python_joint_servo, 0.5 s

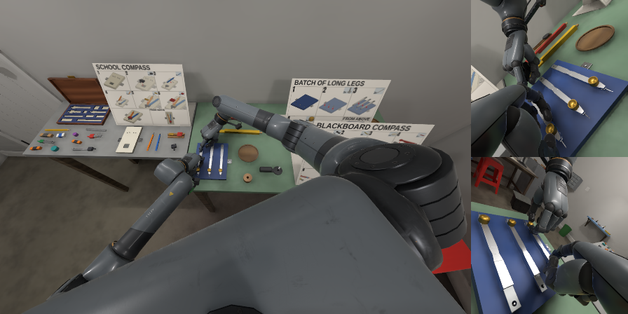R joints 39 27 -41 62 91 -69 -82, 565 -88 21, -2 14 -99, -14 98 14, 0, tips 35 77 94, 30 110 121, 6 40 65, -13 38 59. L joints 10 29 -54 106 10 -53 23, 455 16 24, 0 1 -100, -78 63 1, 8, tips 17 -29 107, 25 -64 109, 6 -43 75, -13 -40 67. Torso joints 740. Base. Head -24 61. Camera 109 -26 697, 44 -19 -88, -40 -92 0
right.servo_j([0.681, 0.472, -0.715, 1.084, 1.597, -1.210, -1.434])
right.gripper.move(0.000)
right.move_thumb(0.035, 0.077, 0.094)
right.move_index(0.030, 0.110, 0.121)
right.move_middle(0.006, 0.040, 0.065)
right.move_ring(-0.013, 0.038, 0.059)
left.servo_j([0.175, 0.506, -0.943, 1.847, 0.183, -0.927, 0.410])
left.gripper.move(0.008)
left.move_thumb(0.017, -0.029, 0.107)
left.move_index(0.025, -0.064, 0.109)
left.move_middle(0.006, -0.043, 0.075)
left.move_ring(-0.013, -0.040, 0.067)
torso.move(0.740)
base.move(0.000, 0.000, 0.000)
head.move(-0.413, 1.073)

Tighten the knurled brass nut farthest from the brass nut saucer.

right.servo_j([0.682, 0.470, -0.721, 1.081, 1.590, -1.206, -1.431])
right.move_index(0.030, 0.107, 0.121)
left.servo_j([0.176, 0.506, -0.943, 1.846, 0.184, -0.928, 0.408])
left.gripper.move(0.005)
left.move_thumb(0.017, -0.029, 0.108)
left.move_index(0.025, -0.059, 0.109)
left.move_ring(-0.013, -0.041, 0.066)
